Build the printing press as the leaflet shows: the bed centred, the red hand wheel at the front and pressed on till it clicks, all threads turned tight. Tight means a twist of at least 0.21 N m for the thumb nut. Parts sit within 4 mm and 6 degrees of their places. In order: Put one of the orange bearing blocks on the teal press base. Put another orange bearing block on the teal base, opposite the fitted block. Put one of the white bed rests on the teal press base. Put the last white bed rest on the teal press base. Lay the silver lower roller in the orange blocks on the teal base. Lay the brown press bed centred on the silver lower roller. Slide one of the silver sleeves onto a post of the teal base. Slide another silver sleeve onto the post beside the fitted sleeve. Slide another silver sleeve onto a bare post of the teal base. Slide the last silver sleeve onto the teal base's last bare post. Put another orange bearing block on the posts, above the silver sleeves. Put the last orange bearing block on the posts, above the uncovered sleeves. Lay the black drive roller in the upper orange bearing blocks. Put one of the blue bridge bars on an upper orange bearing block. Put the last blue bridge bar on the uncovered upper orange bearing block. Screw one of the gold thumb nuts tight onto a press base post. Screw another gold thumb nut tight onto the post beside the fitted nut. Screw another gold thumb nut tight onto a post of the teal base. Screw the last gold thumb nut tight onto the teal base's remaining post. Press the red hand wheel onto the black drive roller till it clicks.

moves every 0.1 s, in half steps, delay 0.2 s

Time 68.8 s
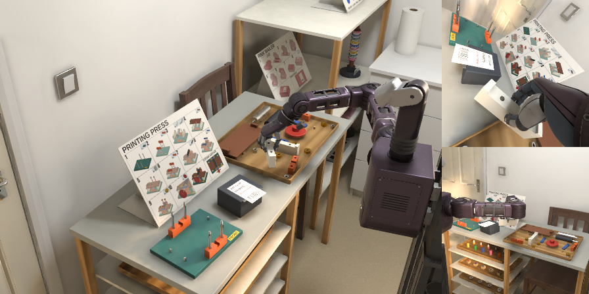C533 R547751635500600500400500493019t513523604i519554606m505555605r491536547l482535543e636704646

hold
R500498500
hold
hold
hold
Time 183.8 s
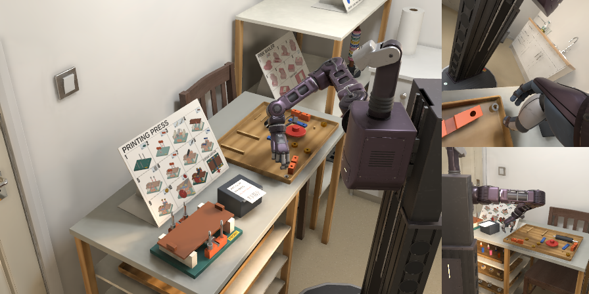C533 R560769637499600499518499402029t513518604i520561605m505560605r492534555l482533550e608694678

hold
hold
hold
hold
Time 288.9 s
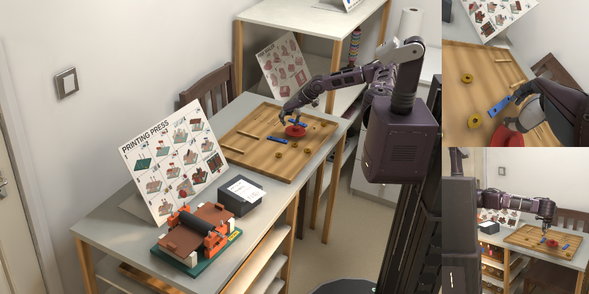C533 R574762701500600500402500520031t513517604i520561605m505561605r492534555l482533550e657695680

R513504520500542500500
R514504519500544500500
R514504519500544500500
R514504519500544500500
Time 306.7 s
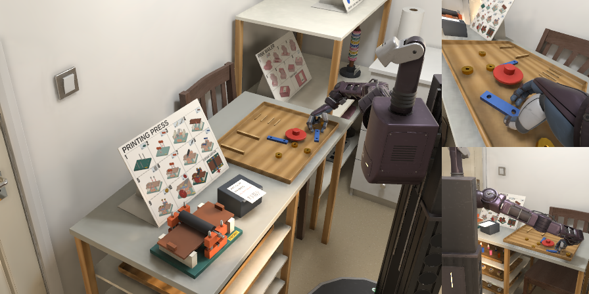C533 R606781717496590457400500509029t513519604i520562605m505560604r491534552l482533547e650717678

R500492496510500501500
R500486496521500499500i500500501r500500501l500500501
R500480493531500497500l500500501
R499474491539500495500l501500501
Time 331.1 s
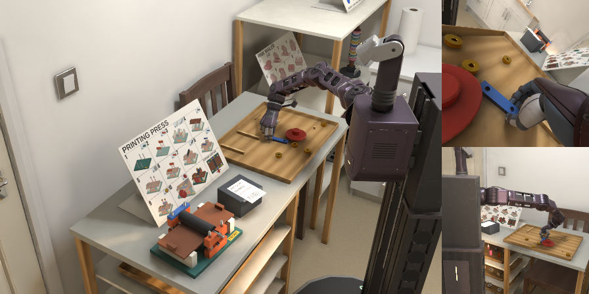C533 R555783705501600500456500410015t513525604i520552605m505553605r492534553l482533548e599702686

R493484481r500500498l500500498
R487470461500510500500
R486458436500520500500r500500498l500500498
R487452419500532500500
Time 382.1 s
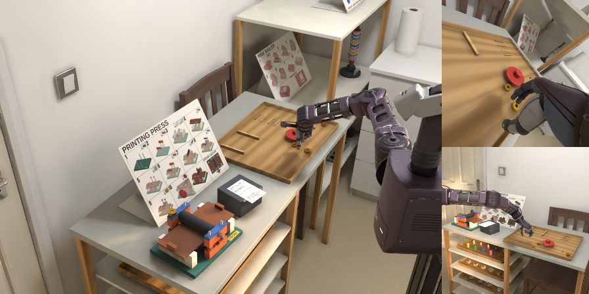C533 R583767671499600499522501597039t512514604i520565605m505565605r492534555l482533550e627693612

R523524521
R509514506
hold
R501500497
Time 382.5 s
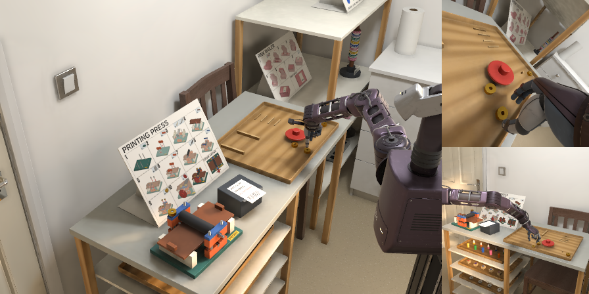C533 R590772679499600499530501595039t512514604i520565605m505565605r492534555l482533550e624694612

hold
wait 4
R498498497
R495498496
hold
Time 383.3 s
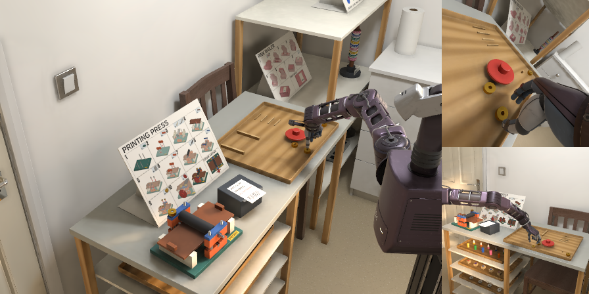C533 R591773679500600500530500595039t512514604i520565605m505565605r492534555l482533550e623694612

hold
hold
R499504498
R499510498502500499500
R498512497
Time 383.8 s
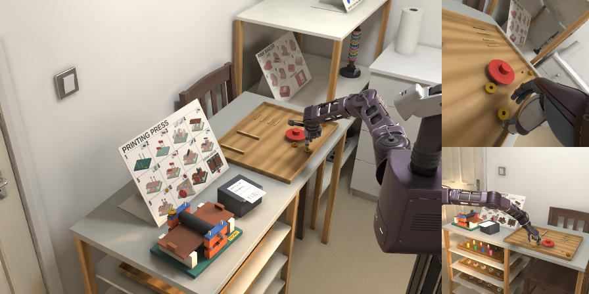C533 R590773679500600500530500595039t512514604i520565605m505565605r492534555l482533550e623694612

R500512496502500499500
R501520497
R501528497
R499528498
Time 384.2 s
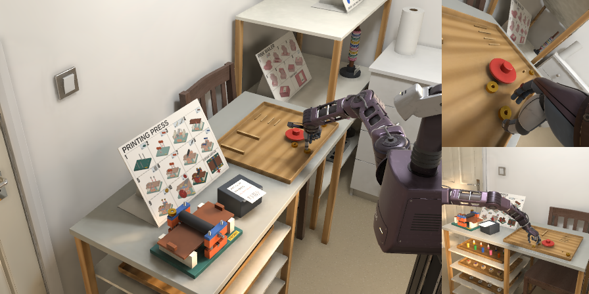C533 R590775679500600500530500595039t512514604i520565605m505565605r492534555l482533550e621695613

R499522498t500504500i500495500m500495500
R499514498
R501508497t500504500i500495500
R500504496t500504500i500495500m500495500
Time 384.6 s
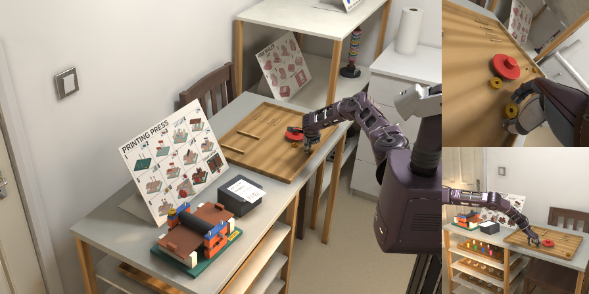C533 R590781679500600501530500595037t512514604i520564605m505564605r492534555l482533550e617697612

Ri500496500
Rt500503500m500496500
Rt500503500
Ri500498500
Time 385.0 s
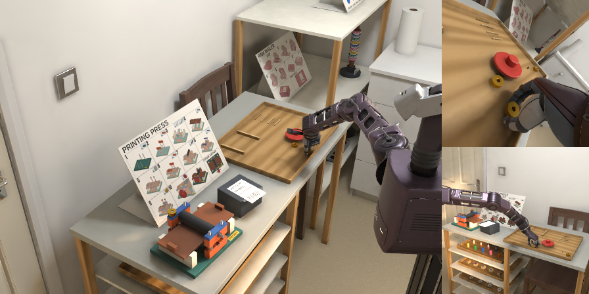C533 R590782679500600501530499595026t512519604i520557605m505558605r492534555l482533550e616698612

Rt501507499i499495499m500497499r500500498l500500499
Rt501512497i499493498m500494498l500500498
Rt501513497i499493498m500494498r500500497l501500498
Rt501513497i499493498m500493498l501500498
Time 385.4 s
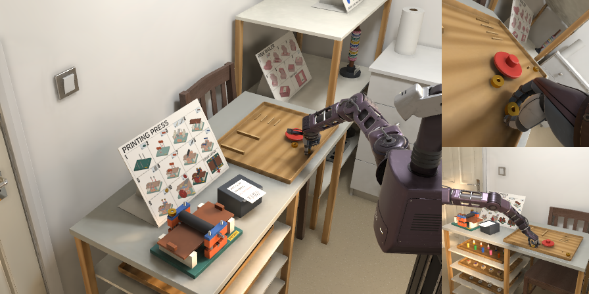C533 R590782679500600501530499595022t513521604i520555605m505556605r492534554l482533549e616698612

R498488497m500493498r500500498l501500498
R495472492500498500500t501513496i499492498m500492497r500500498l500500498
R479458478500492500500t501514496r500500498l500500498
R455446455500482500500r500500498l500500498
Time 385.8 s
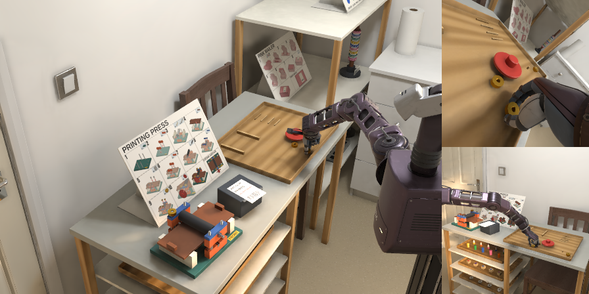C533 R590781679500600501530499595020t513522604i520554605m505555605r492534552l483533547e617697612

R433448434500472500500
R417456420500466500500i499493498m500493498r500501498l500501498
R411470414500462500500
R407478412500462500500
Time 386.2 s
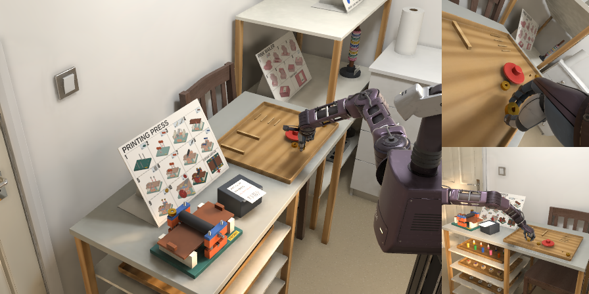C533 R579771668500600501515499599020t513522604i520554605m505555605r492534549l482533544e626693612

R408480413498462501500
R408480413498462501500r500501499l500501499
R408480413498462501500
R410480412500464500500
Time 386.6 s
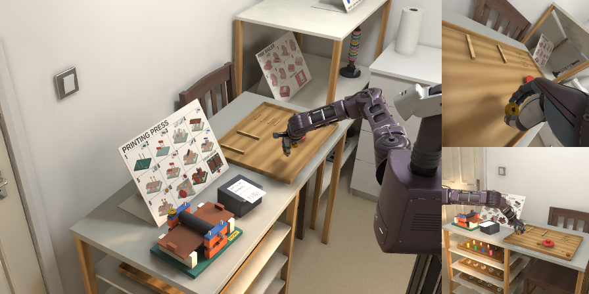C533 R563767654500600501492499600020t513522604i520554605m506555605r492534548l482534543e625693612

R411480414500464500500
R410480412500462500500r499501499
R408480413498462501500
R408478413498464501500
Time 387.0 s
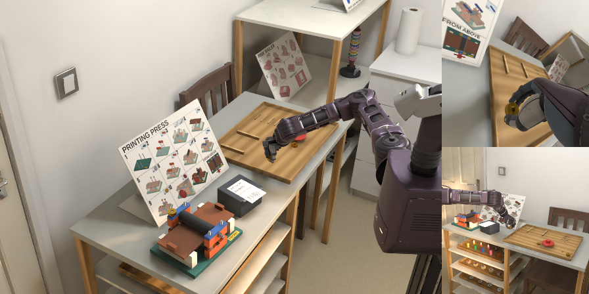C533 R544763635500600501465499594020t513522604i520554605m506555605r492535547l482535543e616694613

R410478412500464500500
R411478414500462500500e434500492
R411480414500462500500e430496487
R409478415500462500500e428494483
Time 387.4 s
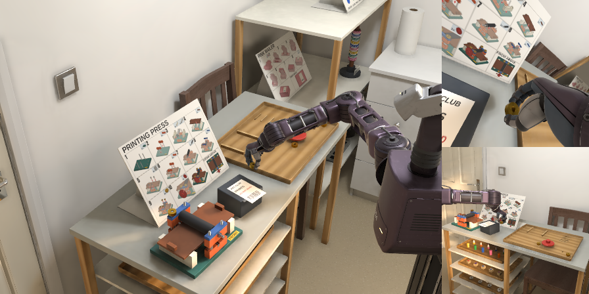C533 R529760620500600501446499584020t513522604i520554605m506555605r491536547l482535542e608695612

R411480414498464501500
R410478412498462501500
R410478412500462500500
R410478412501462502500
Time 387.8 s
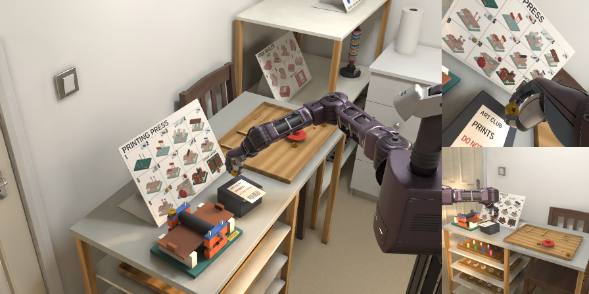C533 R512756604500600500427500568020t513522604i520554605m506555605r491536547l482535542e594694608

R411480414501464502500
R411478414498464501500
R412478416500464500500e426492449
R414480415500464500500e424492442
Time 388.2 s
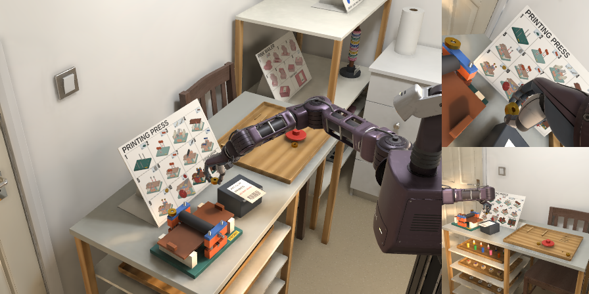C533 R495752588500600500412500548020t513522604i520554605m506555605r491536547l482535542e580695602

R420488420501466502500t500514496i500495499m499492497e430498440
R432498432499470503500
R451508452499478503500
R473514472
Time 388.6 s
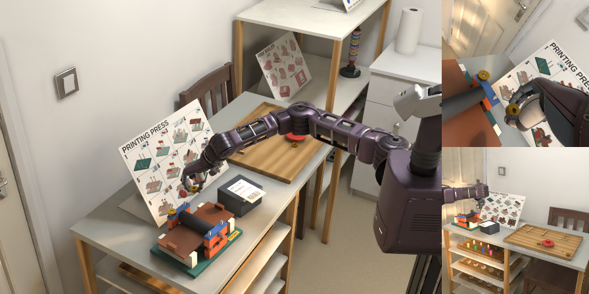C533 R478750572500600500403500526019t513523604i520553605m505555605r491536547l482535542e565694591

R489514486501496502500
R499508494
hold
R502500499500500500500
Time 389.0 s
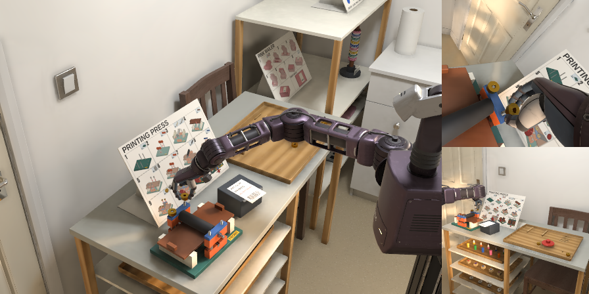C533 R473752567500600500402500519019t513523604i520552605m505555605r491536547l482535542e560696584

R502498499
hold
hold
hold
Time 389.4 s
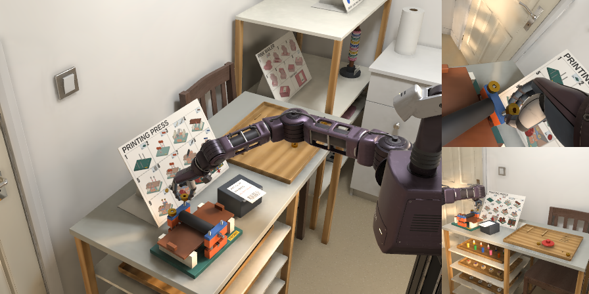C533 R473752567500600500402500518019t513523604i520552605m505555605r491536547l482535542e559696584

hold
R504498500
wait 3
R501500494
R501504490
R501506490501500497500
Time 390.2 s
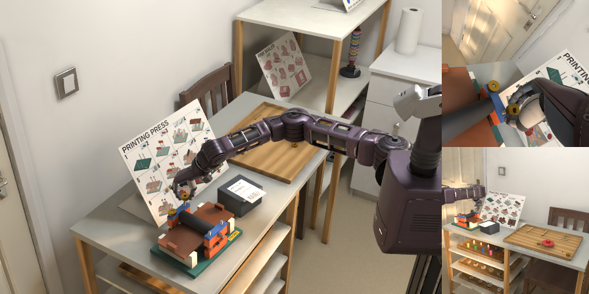C533 R473752567500600500402500519019t513523604i520552605m505555605r491536547l482535542e560696584

R501508494
R502510499
R502512499
R503512498
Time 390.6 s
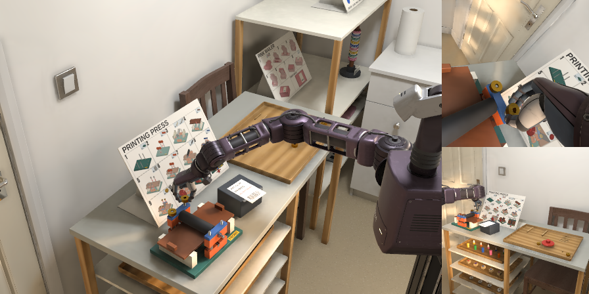C533 R473754566501600500402501519019t513523604i520552605m505555605r491536547l482535542e559697583

R503514498m500491496
hold
hold
hold
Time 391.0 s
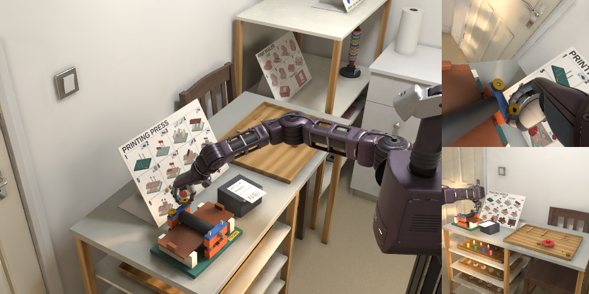C533 R473757566501600500402501519018t513523604i521553605m505556605r491536547l482535542e559698583

hold
hold
R503500498500546500500t502520493i498491497m500487494
R503500498500592500500t503525490i497488496m500484493
R502500499500622500500t503525490e454500430
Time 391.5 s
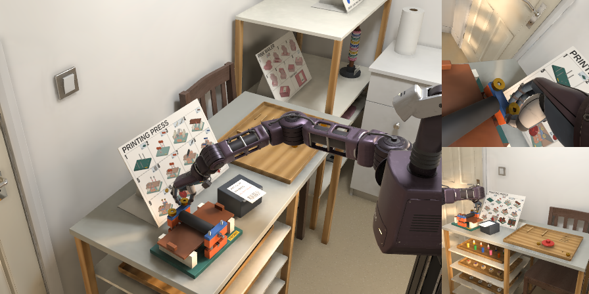C533 R473757566501600500402501520018t513523604i521553605m505556605r491536547l482535542e559698583

R504500500502620499500t502519494i498491497m500487495
R506500499503584501500t500506498i500497499m500495498e461494430
Rt499499500i501501500m499501500
Rt499497500i500502500m499502500
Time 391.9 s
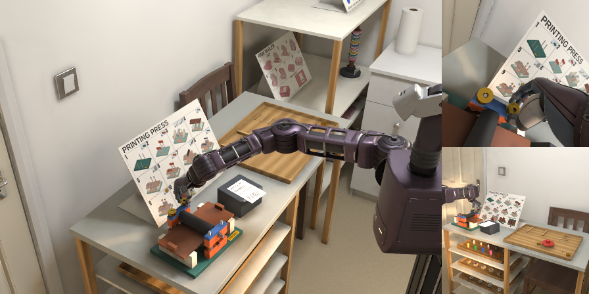C533 R473757566500600499440501580018t513524604i520553605m506557605r491536547l482535542e552698572

hold
hold
R503498501
R511496517t500501500
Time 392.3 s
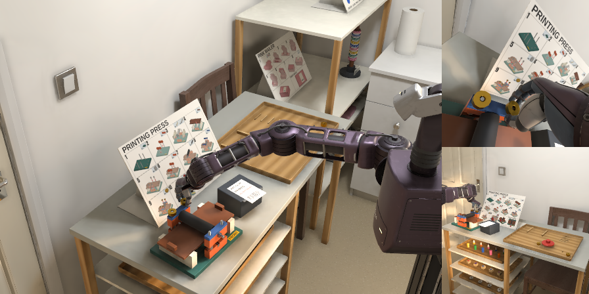C533 R473757566500600500447500585024t513522604i521557606m505559605r491536547l482535542e549697568

R514496529500498500500i500498499e514486527
R489496512500496500500i500497499m500498500e496492490
R460496480500494500500i500498500
R468496456500494500500t502505499i500500501
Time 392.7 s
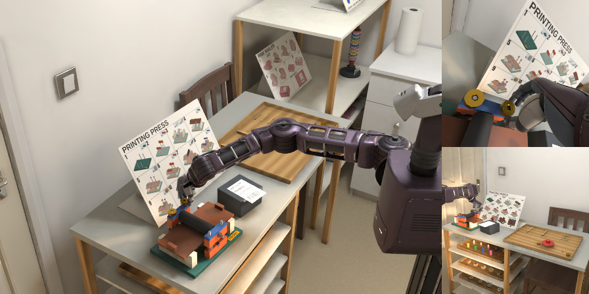C533 R474757569500600500447500585025t512520604i521556605m505559605r491536547l482535542e551697570

R498498454501494502500t507509499i500501500
R538500488500496500500i500503500r500500501l500500501
R559498522500496500500t501501500e536478572
R543500542500496500500t500499500e527476554
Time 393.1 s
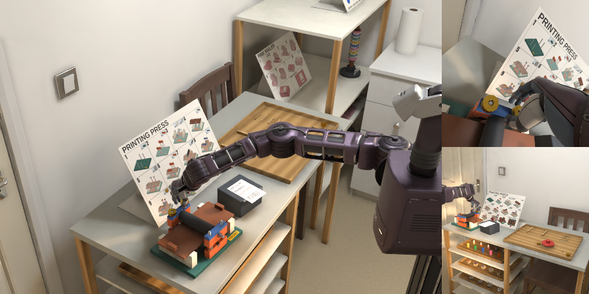C533 R471756563500600500443500582023t513523604i521555605m505561606r491536547l482535542e548697564

R507500538500496500500i498497499m499493498r500499501e507486515
R464498503500494500500i498495499m500498499l500499501
R444498471500494500500t499498501i499499500m501500500r500500501l500500501
R468500452500494500500t502500501m500501501r500500502l501498503
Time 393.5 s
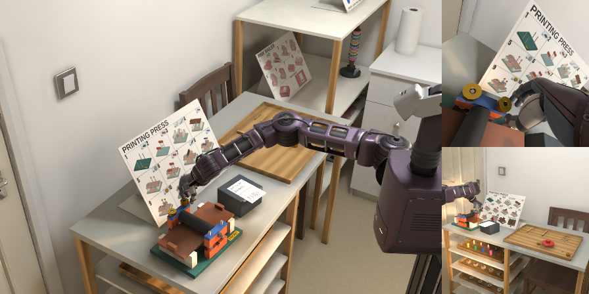C533 R474756570500600500441500580023t511521604i520558605m505557605r491535548l481535544e551693571

R501500457500496500500t508505500
R540500492500496500500t504504500m500501500l501499503
R557498528498496501500t501501500r500500502
R539498544498496501500m500493498
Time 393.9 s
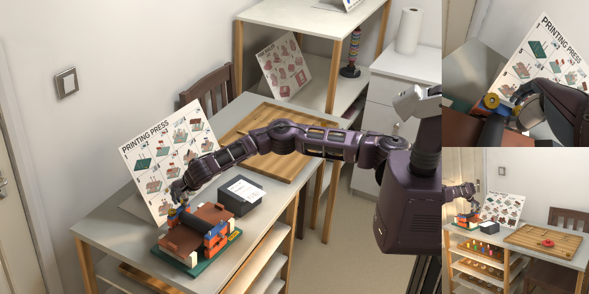C533 R471757563500600500438500578027t513521604i520558605m505562606r491535550l482533546e548695566

R504498537500496500500t499500500m499493498l500500501
R463498502500494500500i499494499m500498500r500500501
R447500467502494499500i500499499r500500501l500500501
R469500451500494500500t501500500m500501501r500500502l500500501
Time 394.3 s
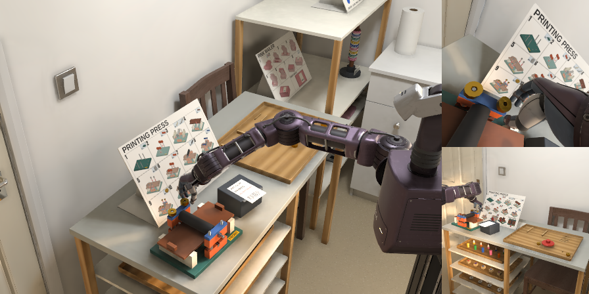C533 R475756570500600500436500576024t513521604i520558606m505557605r491535552l482533548e553693575

R504498457t507505500i500501500m500501500e496490493
R542500495500496500500l500500501
R557498531500496500500t501501500r500499501
R537500548500496500500m499493498
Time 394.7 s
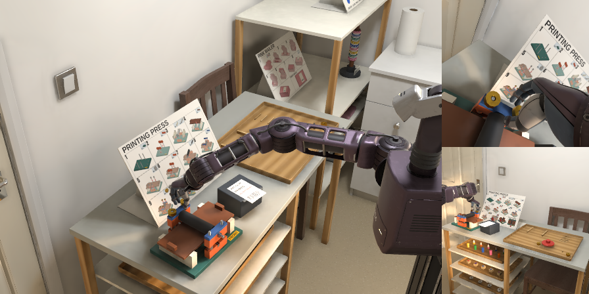C533 R472757563500600500432500574028t513520604i520558605m506564606r491535554l482533549e550693570

R500500538500496500500m499492498
R462498500500494500500i499494499m500498500
R449498463i500498500r500500501
R474500448500494500500t501501500l501500501
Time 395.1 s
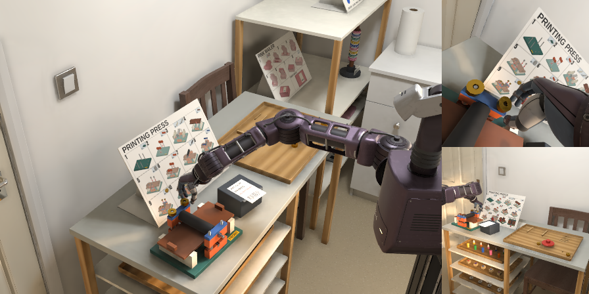C533 R474757570500600500430500571025t512520605i520558605m505557605r491534555l482533549e552694574

R507500458t506506500m500501500
R541500498500494500500i500501500
R554496534t500501500
R533498550500496500500m499494499
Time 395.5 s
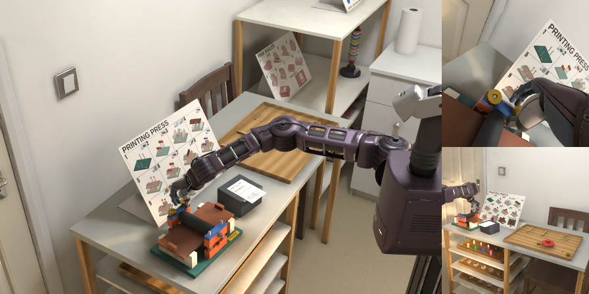C533 R471757562500600500428500569026t513520605i520558605m506561606r492534556l482533550e550694570

R498500539500496500500i499496499m499492498
R464498499502494499500i498493499m500497499
R452500461502494499500i499498500m500499500
R478500445m500501501
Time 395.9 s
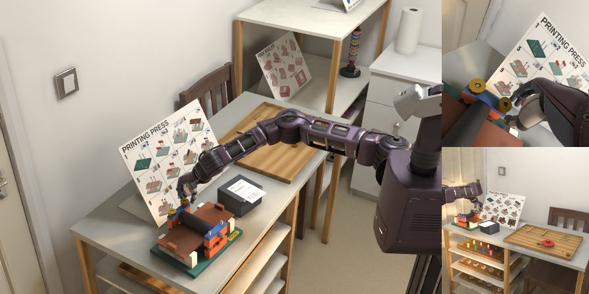C533 R475757570500600500426500567025t513521605i520559605m505558605r492534556l482533550e555693578

R511500458499496503500t507505499i500501500
R540500501500496500500t504504499m500501500
R550496539500494500500t501501500e534482559
R528498553m499494498
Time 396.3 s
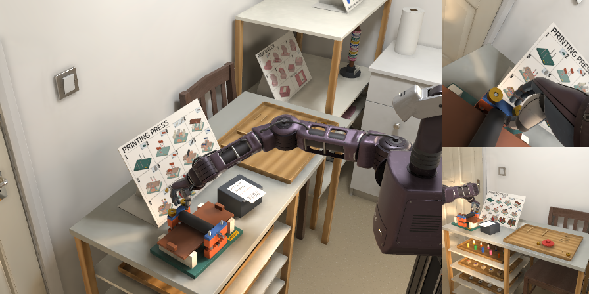C533 R472757562500600500423500564026t512520604i520558605m506561606r492534556l482533550e551695572

R500498542500496500500m499492498
R485498521i499494499m500498499
Ri500498500
R497500499m500501500
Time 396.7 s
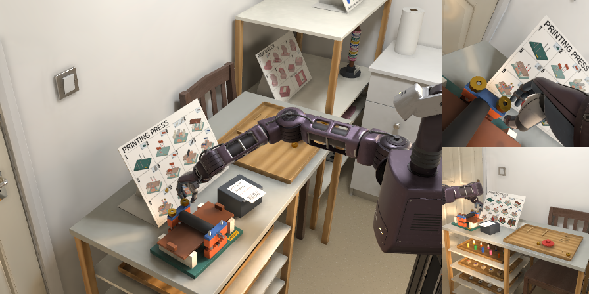C533 R475757571500600500421500562025t513521605i520559605m505558605r492534556l482533550e555693579

hold
hold
R480498472500498500500i500501500
R465498448500496500500
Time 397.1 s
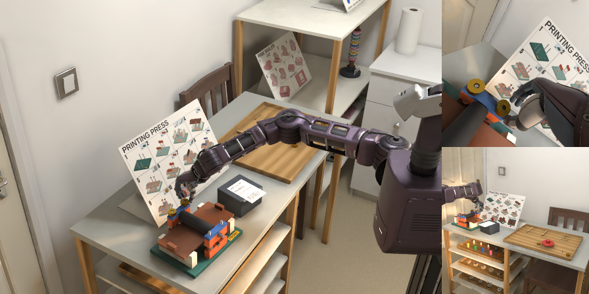C533 R474757571500600500421500561025t513521605i520558605m505558605r492534556l482533550e555694578

R482498441500494500500
R512498455t507505500
R540500501500496500500
R547498541500494500500t501501500m500499500
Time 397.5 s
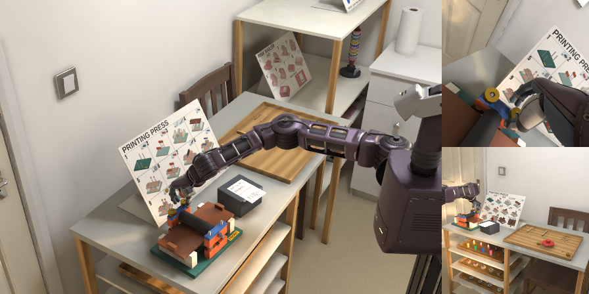C533 R471757563500600500419500559027t511519605i520558605m505558605r492534556l482533550e552695572

R525500555m499494499
R493500538500496500500i499495500m499492499e501498502
R464498492500496500500m499498500e475506464
R457498454500494500500i500498500e468506449
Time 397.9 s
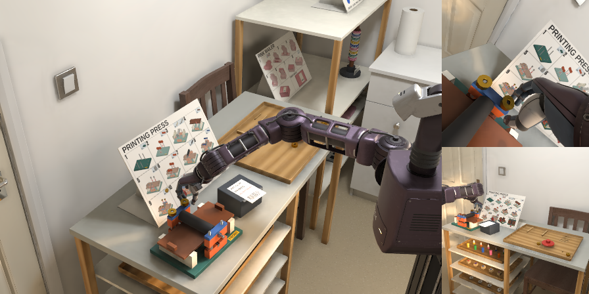C533 R475757570500600500418500557026t513520605i520559605m506558605r492534556l482533550e556693580

R484500444500494500500m500501500
R515498460501494502500
R541500505500496500500i500501500
R545498542500496500500
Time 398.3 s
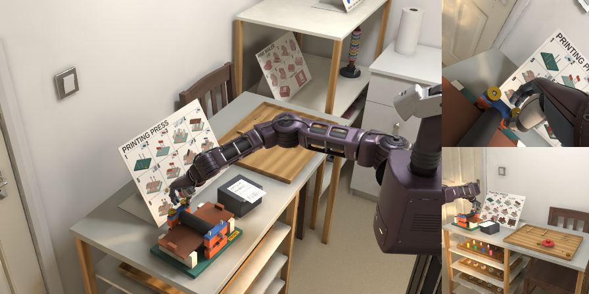C533 R471757563501600500416500554026t512519605i520557605m505558605r492534556l482533550e552694574

R521500556500496500500m499494499
R490500537500496500500i499496499m499492498
R465498489500496500500i499494499m500497500
R460500452500494500500i500498500m500499500
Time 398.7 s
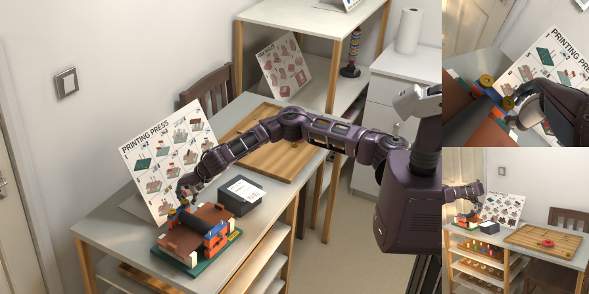C533 R475757570500600500414500551027t513520605i521561606m505559605r492534556l482533550e557693581

R487498442500494500500m500501500
R518498461500494500500m500501500e504488507
R541500510500496500500e524484539
R543498546500496500500
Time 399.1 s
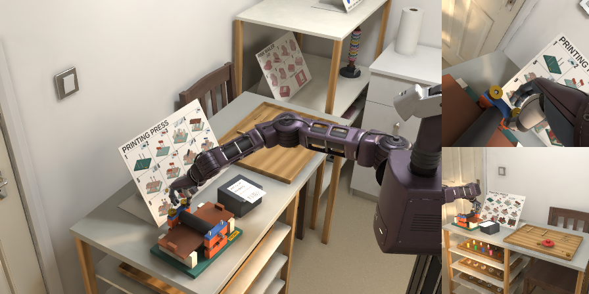C533 R471757563500600500412500548026t512519605i520558606m505558605r492534556l482533550e553695575

R517500558500496500500
R488500538500496500500m499491498
R466498491500496500500i498493499m500497500
R463498448502496499500i499498500m500499500
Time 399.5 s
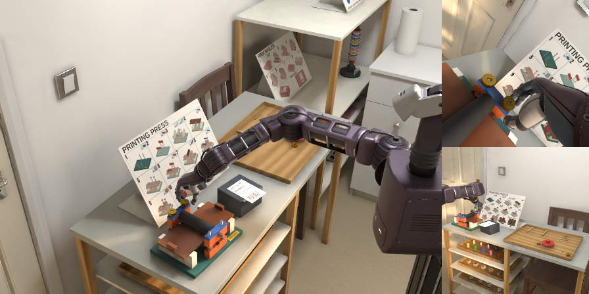C533 R475757570500600500411500545027t513520605i521561606m505559605r492534556l482533550e558693582

R491500440502494499500i499500500m500501500
R521500461501494502500i500501500
R541500512e532486544
R538498549498496501500e534486547
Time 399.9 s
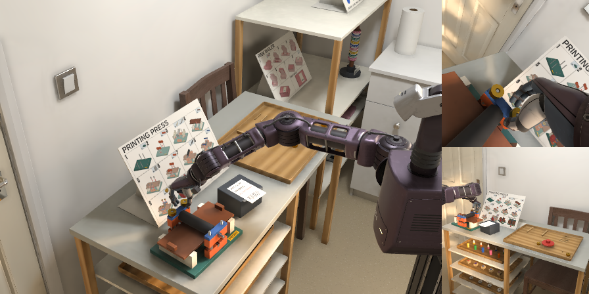C533 R471757563501600500409501542026t512519605i520557606m505558605r492534556l482533550e554694576

R512500556499496498500m499494499e520500525
R486500537502496499500m499491498e497508495
R467498488500494500500i498494499m500497499
R467498447500494500500i500498500
